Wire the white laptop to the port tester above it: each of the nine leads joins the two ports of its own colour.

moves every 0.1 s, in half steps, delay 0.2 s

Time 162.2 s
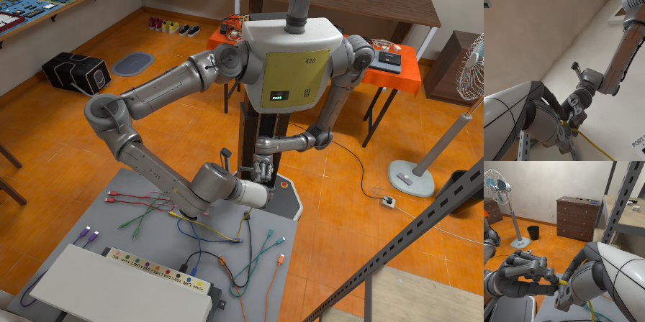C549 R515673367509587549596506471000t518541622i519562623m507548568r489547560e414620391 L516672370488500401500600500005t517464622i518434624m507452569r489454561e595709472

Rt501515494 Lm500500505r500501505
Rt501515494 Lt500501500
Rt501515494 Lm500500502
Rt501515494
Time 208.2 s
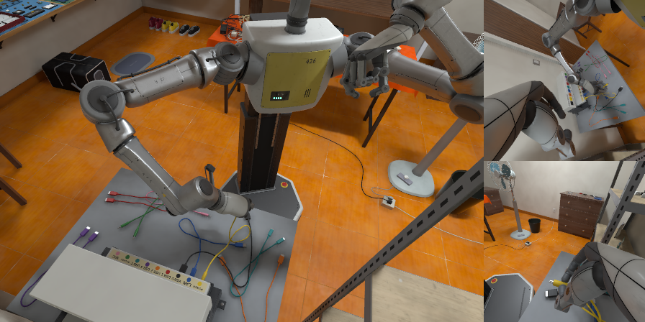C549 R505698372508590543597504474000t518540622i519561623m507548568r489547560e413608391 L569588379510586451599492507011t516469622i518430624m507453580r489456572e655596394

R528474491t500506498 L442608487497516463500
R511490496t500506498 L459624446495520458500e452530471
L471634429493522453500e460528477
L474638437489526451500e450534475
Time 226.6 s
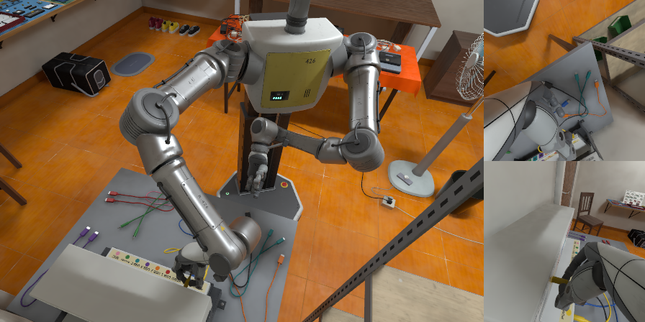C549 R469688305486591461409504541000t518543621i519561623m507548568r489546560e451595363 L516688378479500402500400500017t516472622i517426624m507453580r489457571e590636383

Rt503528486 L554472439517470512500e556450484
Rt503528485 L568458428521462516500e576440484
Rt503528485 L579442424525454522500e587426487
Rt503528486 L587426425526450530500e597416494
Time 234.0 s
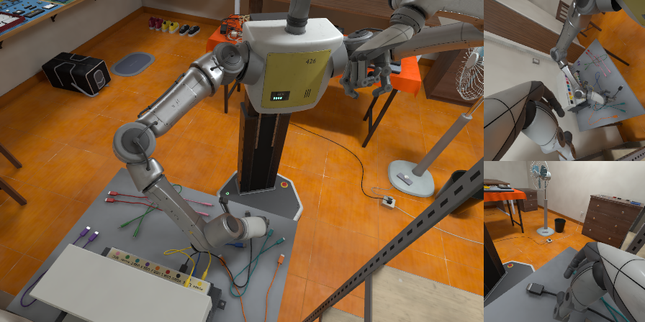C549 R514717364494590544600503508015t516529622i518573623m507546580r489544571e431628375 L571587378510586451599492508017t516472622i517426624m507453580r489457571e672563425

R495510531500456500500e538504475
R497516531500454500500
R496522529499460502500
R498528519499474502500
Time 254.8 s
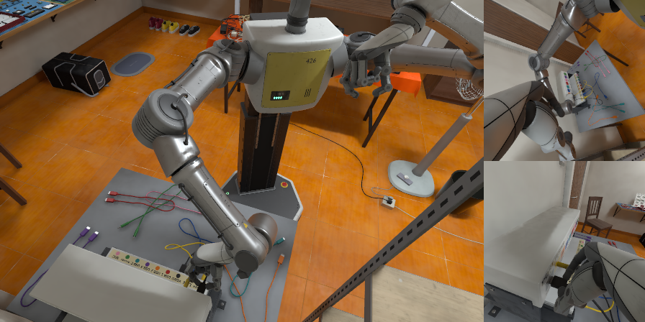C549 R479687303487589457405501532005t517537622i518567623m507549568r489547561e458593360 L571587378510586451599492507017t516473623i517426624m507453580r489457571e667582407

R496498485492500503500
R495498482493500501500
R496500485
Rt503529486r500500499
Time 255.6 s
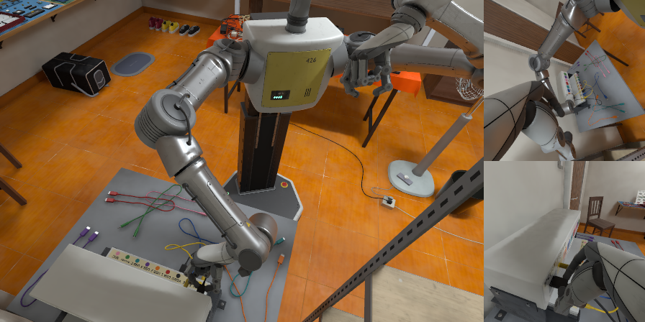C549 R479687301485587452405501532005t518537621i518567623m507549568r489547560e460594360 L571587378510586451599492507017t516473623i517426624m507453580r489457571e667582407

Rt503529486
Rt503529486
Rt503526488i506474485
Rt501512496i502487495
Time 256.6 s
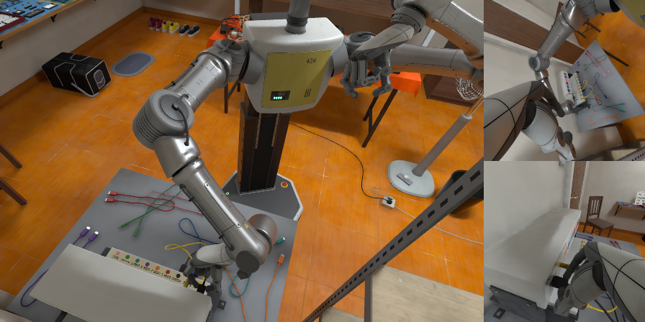C549 R479687301486588454405502532007t517536622i518570623m507549568r489546560e459593360 L571587378510586451599492507017t516473623i517426624m507453580r489457571e667582407

hold
Ri500502500
hold
R498484504
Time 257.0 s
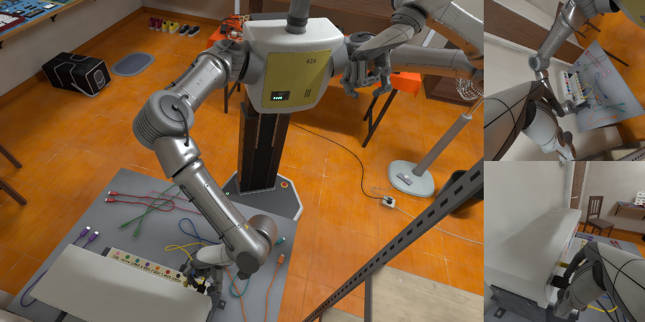C549 R479687301486588454405502532012t517532622i518572623m507549568r489546560e459593360 L571587378510586451599492507017t516473623i517426624m507453580r489457571e667582407

R499466506
R492468536t500499500m500499504r500499503
R485488577502498501500t500498500i500499500m500498507r500499505
R476510610m500498508r500499506
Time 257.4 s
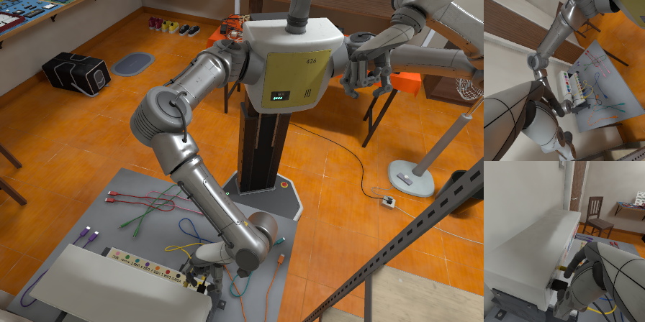C549 R479683301487588454405502532013t517532622i518573623m507549568r489546560e458592361 L571587378510586451599492507017t516473623i517426624m507453580r489457571e667582407

R475522627m500500506r500499506
R472528632m500500505r500499505
R470530632503500499500r500499504e463504518
R459532628503498499500r500499503e460506521
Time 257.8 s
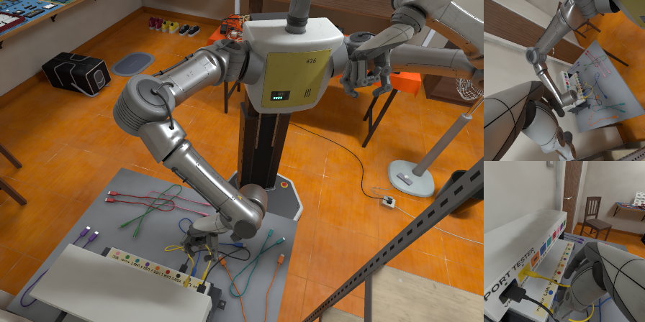C549 R474685324487588454405502531013t516530622i518572623m507547577r489545568e449588365 L571587378510586451599492507017t516473623i517426624m507453580r489457571e667582407

R444536617503496499500m500500501e453514525
R422544598503492499500
R401548576503490499500
R387550558503490499500
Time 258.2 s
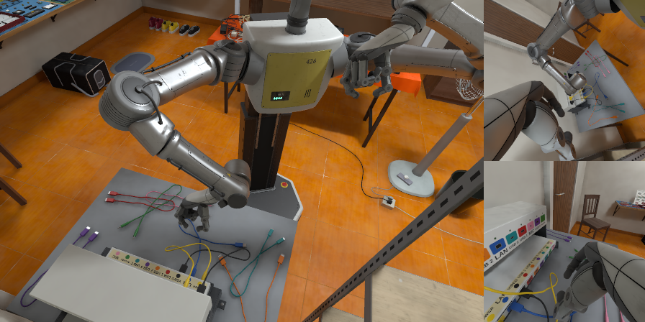C549 R465693348489588454404503528013t516530622i518572623m507547580r489543571e439589370 L571587378510586451599492507017t516473623i517426624m507453580r489457571e667582407

R383552550504490500500e412516572
R383552548503490499500e415520580
R386550551503492499500e418520588
R391546556502494501500e430518585
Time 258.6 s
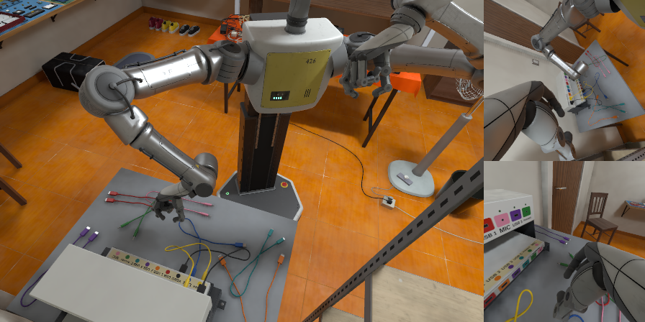C549 R442704360493589455402503521013t516530622i518572623m507547580r489543571e423593382 L571587378510586451599492507017t516473623i517426624m507453580r489457571e667582407

R395546557502496501500e446516574
R417536548e458512562
R443524533
R469512519500500500500
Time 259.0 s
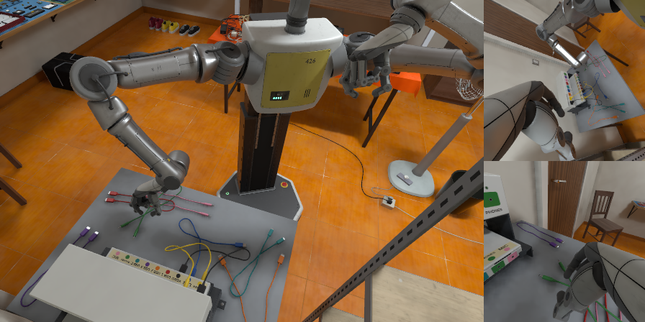C549 R419714370496590456401503516013t516530622i518572623m507547580r489543571e408597400 L571587378510586451599492507017t516473623i517426624m507453580r489457571e667582407

hold
hold
hold
R497510479500504500500
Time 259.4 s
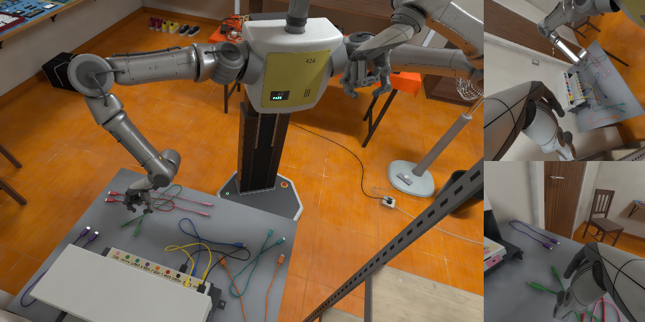C549 R414717373496590456401504516013t516530622i518572623m507547580r489543571e404598406 L571587378510586451599492507017t516473623i517426624m507453580r489457571e667582407

R492524455500506500500t500503501i500497501
R490538440500508500500t500502500i500498500
R492542441500508500500t501513496i502488495m500500498r500500498
R495540463500506500500t500502500i500498500m499500500r500500501
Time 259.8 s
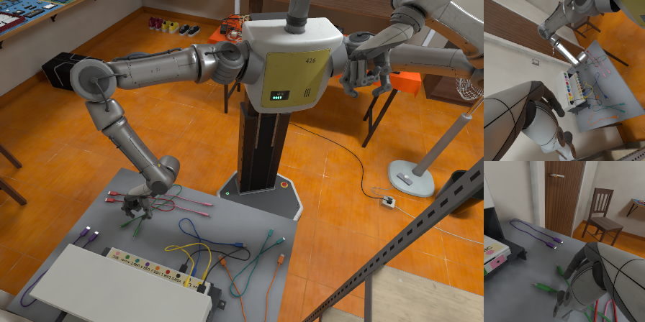C549 R412720367495590457402504519011t516531622i518571624m507547580r489543571e406600402 L571587378510586451599492507017t516473623i517426624m507453580r489457571e667582407

R500532487t500506499i501494499m500500499r500500499
R501518503t499496502i499504503m500500501r500500501
Rm500500501
Rt499496501
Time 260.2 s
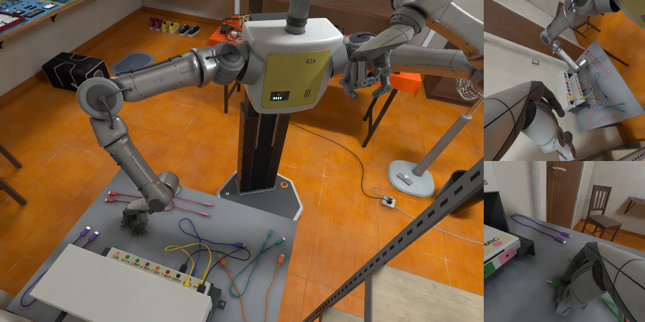C549 R411729360494590457403504522001t518538621i519564622m507547579r489543571e410606395 L571587378510586451599492507017t516473623i517426624m507453580r489457571e667582407

Rt499496501i499504502
Rt500500501i499501502 Lt500498500i500502500
Rt501503501i500497502 Lt500499500i500501500
R498502504i500497501 Lt501495499i501505499m500500499r500500499
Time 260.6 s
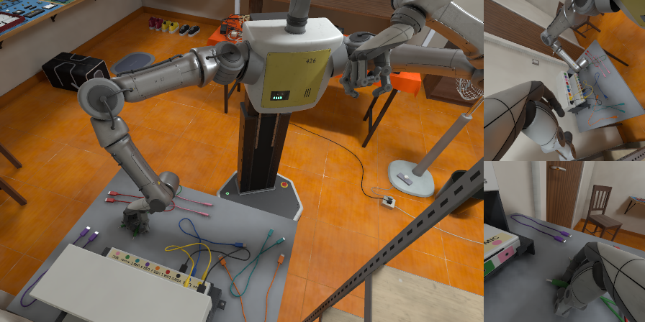C549 R411728361494590457403504522005t517535622i519565623m507547580r489543571e410607395 L571587378510586451599492507017t516473623i517426624m507453580r489457571e667582407

R498502504t501505500i501496501 Lt500498500i500502500m500501500r500499500
Rt501505500i500496500 Lt500497499i500502499m500500501r500499500
Rt501505500i500496500 Lt501492498i501508497m500500498r500500498
Rt500505498i500496498m500500499r500500499 Lt500498500i500502500m500499500r500501500
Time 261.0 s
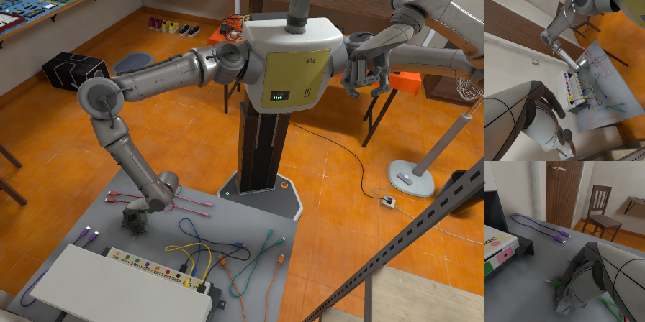C549 R411728361494590457403504522000t518538622i519562623m507547580r489543571e410607395 L571587378510586451599492507012t516469622i518429623m507453580r489456571e667582407

R501496503t501510496i502490495m500500497r500500497 Lt500502501i500499501m500500501
R501488503t501514494i503486492m500500496
R501474503t501512495i502489494r500500497
R505464502498502499500t500508497i500493497m500500497r500500497
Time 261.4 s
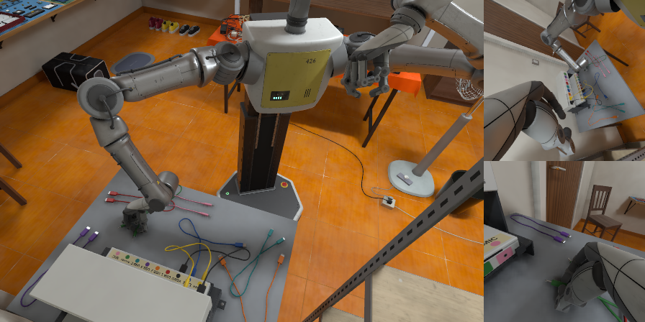C549 R411728361494590457403504522000t518540622i520560623m507547578r489543569e410607395 L571587378510586451599492507009t517467622i518431623m507453580r489457571e667582407

R518456504498514499500t500506498i499495498m500500497r500500497e502476501
R536454503500528500500i501495498m500500497r500500497
R560460503500548500500t500507497i501494497m500500497r500501497
R581468502500564500500t501509497i502492496m500500497r500501497
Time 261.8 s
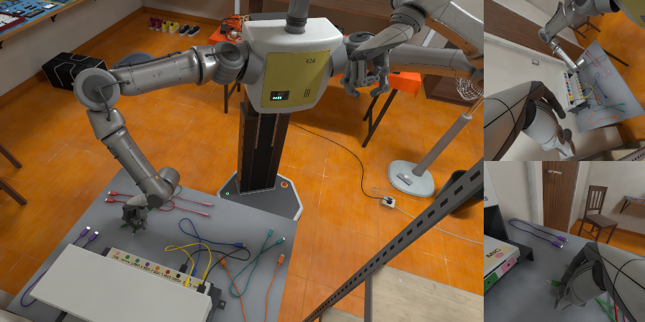C549 R413721361491590457404505528000t518540622i519560623m507547574r489544566e409602397 L571587378510586451599492507010t517468622i518430623m507453580r489457571e667582407

R591472502502572501500t501510496i502491495m500500497r500501497
R593472503502576501500t501512495i502489494m500501497r500501498
R593472503500576500500t501513495i502488494r500501498
R593472503500576500500t501515494i502487493m500501499r500502499e547520451 L495502511
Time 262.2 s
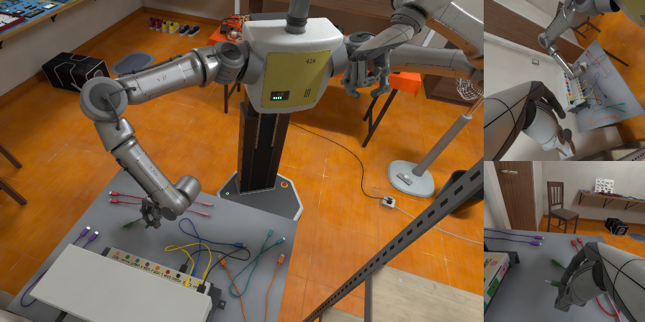C549 R428714362473590465426504567000t518541622i520559623m507547570r489545562e415604389 L571587378510586451599492507010t517468622i518430623m507453580r489457571e667582407

R593474503500576500500t501515494m500501499 L465516533500502496500
R594472501500576500500t502515493i501486492 L433534551499504488500
R590474501501576498500t501515493 L414560540498508479500
R585474502501576498500t502515494i502486493 L414580509496510474500
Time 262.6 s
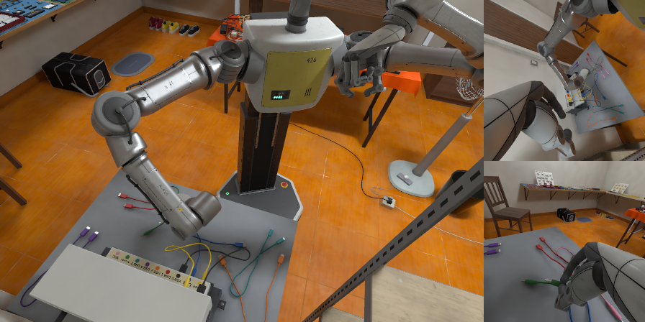C549 R446709363459590484471504596000t518541622i521559623m507548568r489547560e424608379 L566590382512586451599490506010t517468622i518430623m507453580r489457571e665581406

R585474502500576500500t502515494 L438602458494514469500
R588474501500576500500t502515494 L462616421492518464500
R590472500498576499500t502515493 L468626421490522460500
R590472501498576499500t502515493e496502505 L457628445486526458500
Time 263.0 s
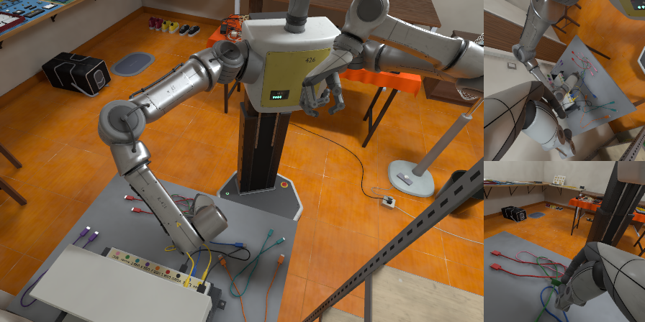C549 R463704364456590507524504597000t518541622i519559623m507549567r489547560e428612376 L551607379525581447595470499010t517468622i518430623m507453580r489457571e648579394

R585472506499578497500t502515493e490502508 L450630464483530455500
R583472505499578497500t502515493e486500511 L450632470482532452500
R582472504501578498500t502515493 L456636476479538451500
R583472505501578498500t501515493 L459636483474542451500
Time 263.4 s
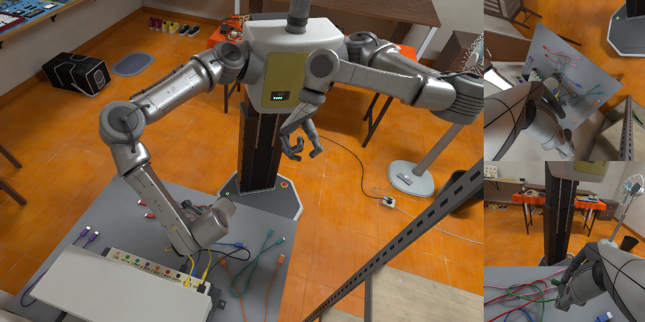C549 R482698365466590528570505571000t518541622i519559623m507549567r489547560e427613376 L543634366537566435580441487010t517468622i518430623m507453580r489457571e631589384

R585472506499578497500t501515493 L455636508471550449500
R585472506498576499500t501515493 L445630534469554448500
R580472508498574499500t501515493 L441622557466560449500
R574474507499570497500t501515493 L444612565465562451500
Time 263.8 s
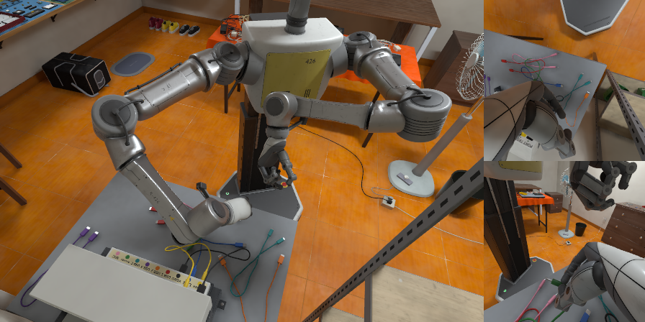C549 R499693366484590541597505525000t518541622i519559623m507549567r489547560e423611380 L533660364533538414548414480010t517468622i518430623m507453580r489457571e610599378

R558480507499556497500t501515493 L455594565466558458500
R541486506499538497500t501515493 L464576558471552467500e429580516
R523492502499520497500t501515493 L476552548480540476500e470594513
Rt501515493 L488534536486528483500e489576510
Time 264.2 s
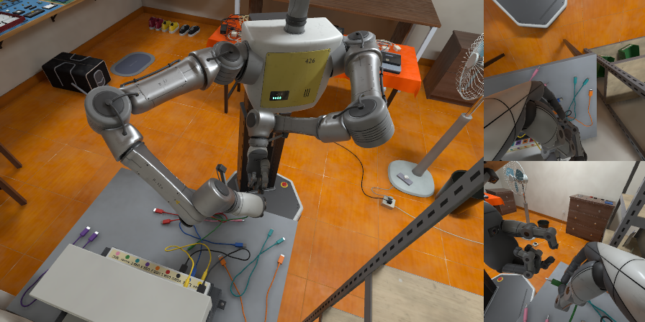C549 R513689367503590544598505483000t518541622i519559623m507549567r489547560e419608384 L520681376502508400511401492010t517468622i518430623m507453580r489457571e582607380

Rt501513494i502488493 L495516520
Rt500508496i501493496 L498506510496506498500
Rt500507497i501494497
Rt500507497
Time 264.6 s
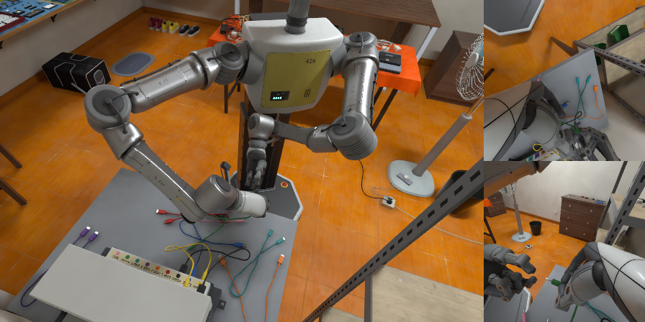C549 R515688367506590543597504477000t518541622i519559623m507549567r489547560e418608384 L517687381486500401500400500010t517468622i518430623m507453580r489457571e577622382

Rt500507497
Rt500507497
R503498503t500507497
Rt500507497
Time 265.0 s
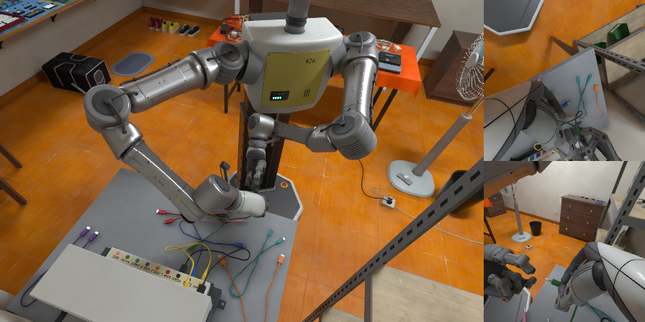C549 R515688367507590543597504477000t518541622i519559623m507549567r489547560e418608385 L516687382485500401500400500010t517468622i518430623m507453580r489457571e577622382

R503498503t500507497
Rt500507497
Rt500507497
Rt500507497
Rt500507497 L501496489512502499500e529504494
Rt500507497 L497492463531504494500e574502483
Rt500507497 L497492450536506494500e578492483
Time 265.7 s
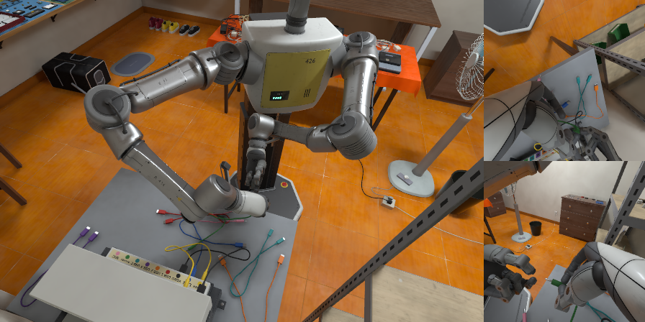C549 R515688367507590543597504477000t518540622i519559623m507549567r489547560e418608384 L516687382485500401500400500010t517468622i518430623m507453580r489457571e577621382

Rt500507497 L496496456
Rt500507497 L495500472
Rt500507497 L496502485
Rt500507497 L499500493500500500500
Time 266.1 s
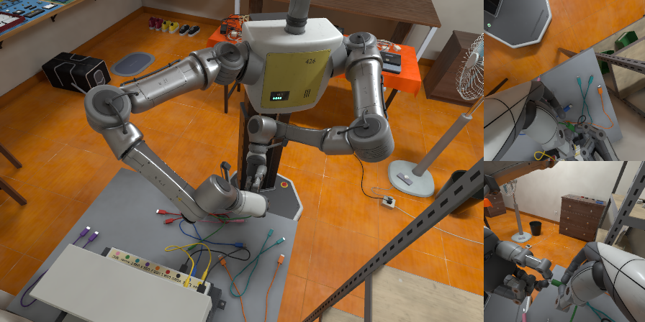C549 R515688367506590543597504477000t518540622i519559623m507549567r489547560e418608385 L515687373483519403497402481010t517468622i518430623m507453580r489457571e589620379

Rt499507497 L502500496
Rt499507497
Rt499507497
Rt499507497
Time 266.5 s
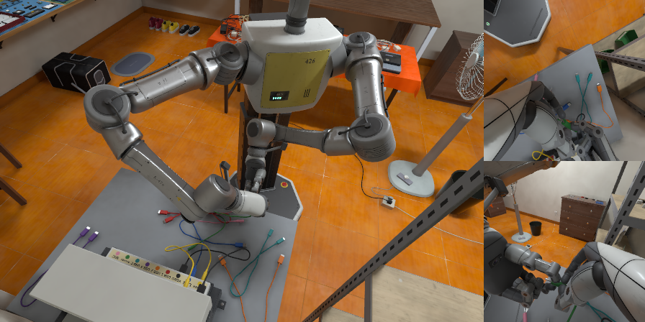C549 R515688367507590543597504477000t518540622i519559623m507549567r489547560e418608385 L515687371482519403496402481010t517468622i518430623m507453580r489457571e590620379

Rt499507497
Rt499507497
Rt499507498 L500498504
Rt499507498
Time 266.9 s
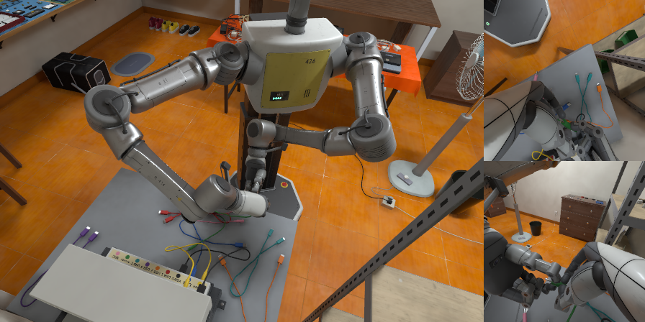C549 R515688367507590543597504477000t518540622i519559623m507549567r489547560e418608385 L515687370482519403497402481010t517468622i518430623m507453580r489457571e590620379

Rt499507497
Rt499507497
Rt499507497 L501498503
Rt499507497 Lt501498500i500501500
Rt499507497 Lt501495500i500504500
Rt499507497 L502498501t501495500
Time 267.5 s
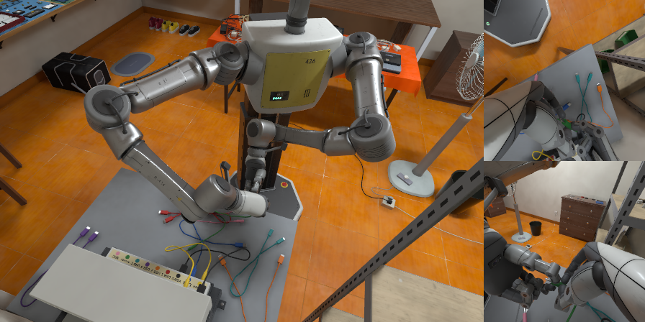C549 R515688367507590543597504477000t518540622i519559623m507549567r489547560e418608385 L514687371482519403497402481010t517468622i518430623m507453580r489457571e589620379

Rt499507497 Lt501495500i500504500
Rt499507497 Lt501495500i501505500
Rt499507497 Lt501495500
Rt499507497 Lt501495500i501505500
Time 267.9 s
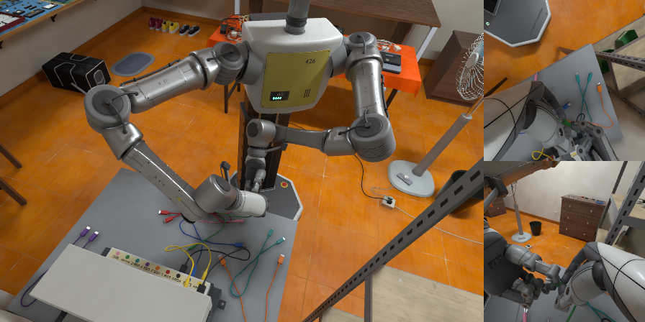C549 R515688367507590543597504477000t518540622i519559623m507549567r489547560e418608385 L514687371482519403497402481003t517463622i518434624m507453580r489457571e590620379

Rt499507497 Lt500498499i500502499
Rt499507497 Lt501493497i501507496m500500498r500499498
Rt499507498 Lt501488495i502512494m500500496r500500497
Rt499507498 Lt501487494i502513493r500500497
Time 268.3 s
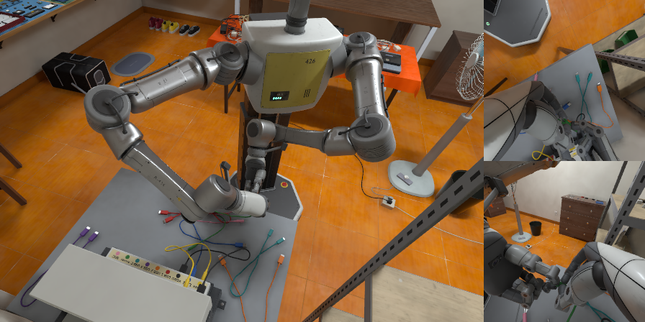C549 R515688367507590543597504477000t518540622i519559623m507549567r489547560e418608385 L514687371482519403497402481000t518460623i519437624m507453580r489457571e590620379

Rt499507497 Lt501487495m500500497r500500497
Rt499505498i501495498 Lt501487495m500500497r500500497
Rt500502499i501498499 Lt501487495m500500497r500500497
Rt500499500i500501500 Lt501487495m500500497r500499497
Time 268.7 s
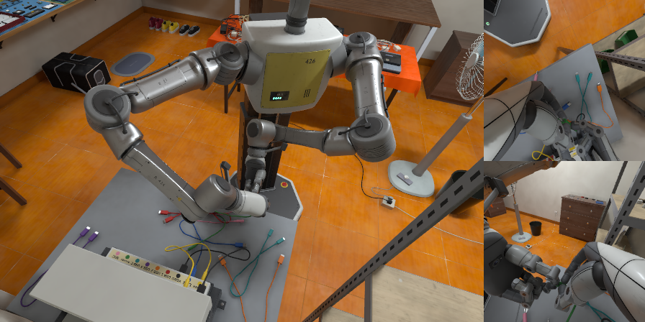C549 R515688367507590543597504477000t518541622i519559623m507549567r489547560e418608385 L514687370482519403497402481000t518459622i519438623m507453576r489457567e590620379

Lt501487495m500500497r500499497
Rt500499500 L501498503t501487495m500500497r500499497
Rt500499500i500501500 Lt501487495m500500497
Rt499497500i499503500 Lt501487495m500499497r500499498
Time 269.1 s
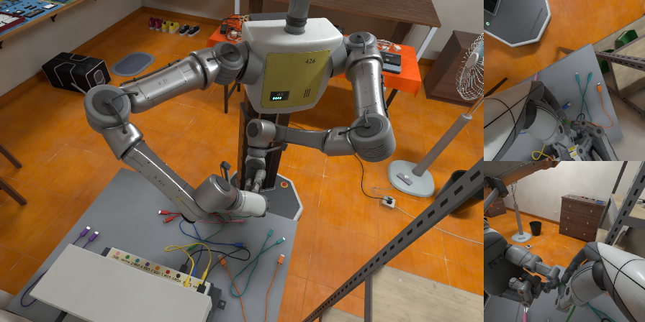C549 R515688367507590543597504477000t518539622i519561624m507549567r489547560e418608385 L514687370482519403497402481000t518458622i519438623m507453572r489456563e590620379

Rt499493500i499507500m500499504r500499503 Lt501487495
Ri499507500m500499506r500497506 Lt501487495m500499498r500498499
Rm500500506r500497507 Lt501487495m500499499
Rt500499500m500500507r500498506 Lt501487495
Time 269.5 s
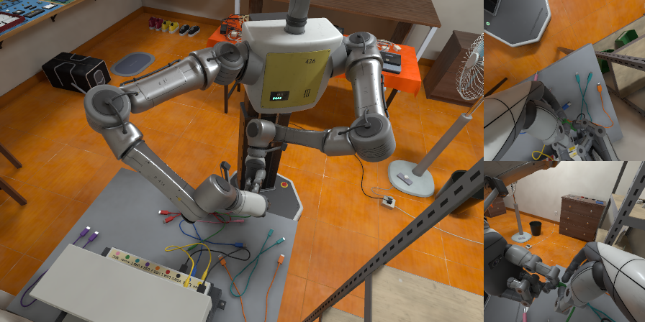C549 R515688367507590543597504477004t517536622i519564624m507548569r489547561e418608385 L514687370482519403497402481000t518458622i519438623m507452569r489455561e589620379

Rm500500506r500500504 Lt501487495
Rm500500502r500500503 Lt501487495
Rm500500502 Lt501487495
L501498503497500501500t501487495
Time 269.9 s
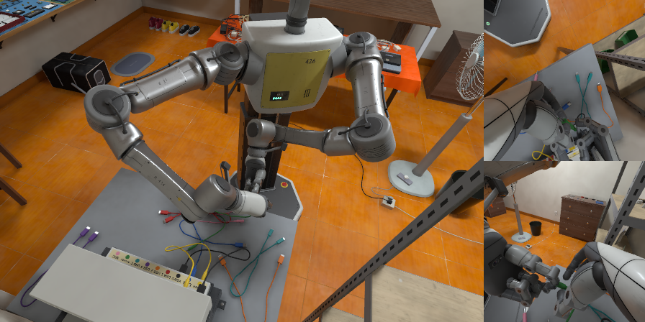C549 R515688367507590543597504477009t517532622i518569624m507547578r489543569e418608385 L514687370482519403497402481000t518458622i519438623m507451567r489453560e589620379

R501498503499504502500 L501500503479500503500t501487495
R499500502499508502500m500500501 L501502503464500508500t501487495e476534509
L502500505469500506500t501487495
Lt500487495
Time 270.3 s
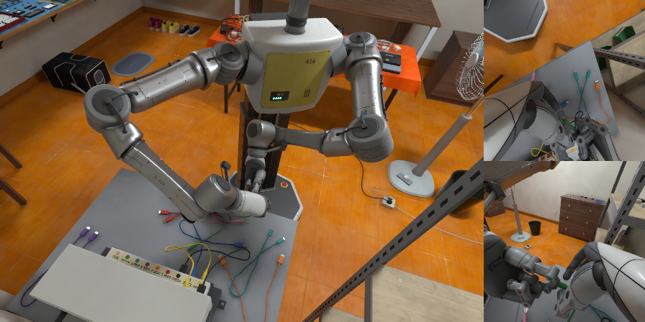C549 R515688367507590543597504476009t517532622i518569624m507547579r489543571e418608385 L514687370482510402498400490000t518458622i519438623m507451567r489453560e588621380

Lt500487495e504506500
R501498503 Lt500487495
Lt500487495
Lt500487494
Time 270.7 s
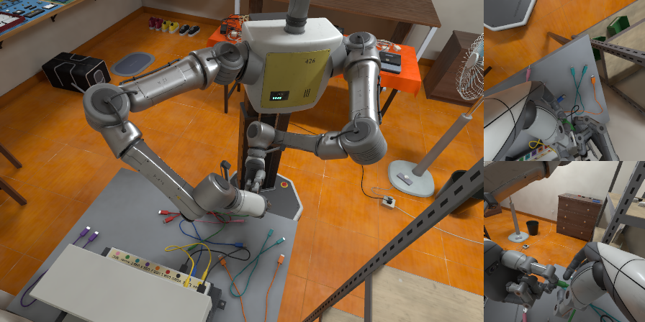C549 R515688367507590543596504474009t517532622i518569624m507547580r489543571e418607385 L514687371482500402500400500000t518458622i519438623m507451567r489453560e586625381

Lt500487494
Lt500487495
R501498503 Lt500487495
Lt500487495
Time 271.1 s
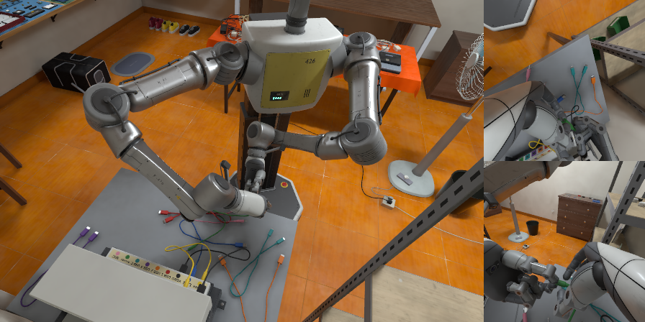C549 R515688367507590543596504474009t517532622i518569624m507547580r489543571e418607385 L514687371482500402500400500000t518458622i519438623m507451567r489453560e586626381

Lt500487495
Lt500487495i502512494
Lt500487495
R501498503502502501500t500503500i500496500 Lt500487494
R503500503504506500500t501505500i501495500 Lt500487494
R505502504504508500500t501505500i501495500 Lt500487495
Rt501505500i501495500 Lt500487495
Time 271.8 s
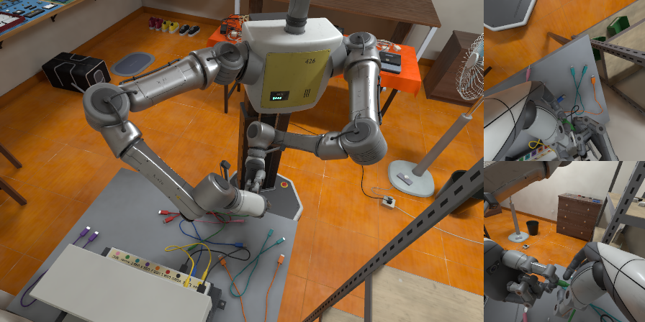C549 R515688367508590543596505473008t517533622i518568624m507547580r489543571e418607385 L514687371482500402500400500000t518458622i519438623m507451567r489453560e586626381

Rt501505500i500495500 Lt500487495
Rt501505500i500495500 Lt500487495
Rt500503499i500497498 Lt500487495
Rt501508496i502492495m500500498r500500498 Lt500487495
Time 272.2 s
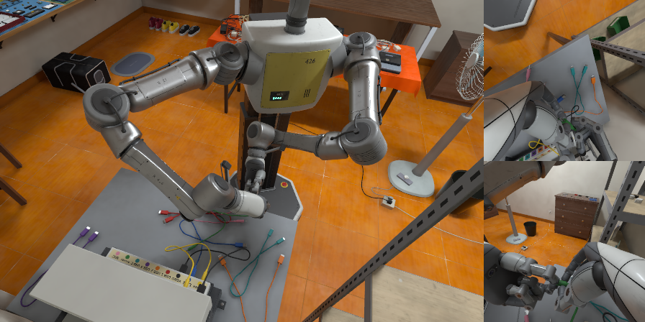C549 R515689367509589545595505470000t518539623i519562624m507547580r489543571e417607386 L514687371482500402500400500000t518458622i519438623m507451567r489453560e586626381

R501498503t501514494i503486492m500500496r500500497 Lt500487494
Rt501515494i503485492r500500497 Lt500487494
Rt501515494m500500497r500500497 Lt500487495
Rt501514494m500500497r500500497 Lt500487495
